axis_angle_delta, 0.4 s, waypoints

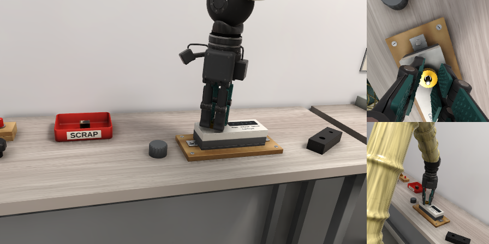R 644 16 923, 0 1 -100, 68 -73 -1, 21. Camera 126 376 1183, 80 -44 -40, -45 -89 7

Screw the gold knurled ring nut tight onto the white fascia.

position: 0.1 0.0 0.1; rotation: -0.59 -0.10 0.80 0.4; gripper: 4.1
